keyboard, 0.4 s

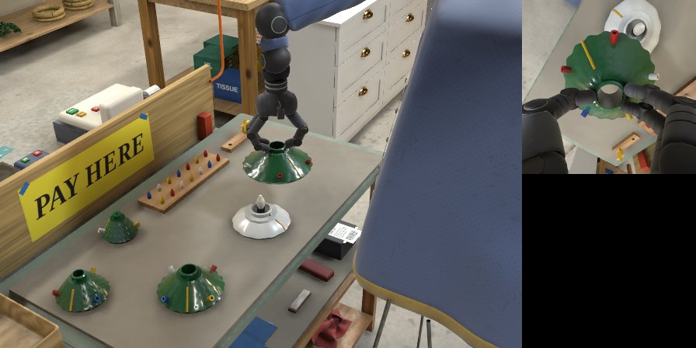R 17 890 1517, 0 100 0, -100 0 -8, 41, tips 0 -32 159, 15 32 160, -15 31 160. Base. Camera 1070, -2 54 84, 100 3 0

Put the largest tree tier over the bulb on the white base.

> a38 r2 s90 q11 x15
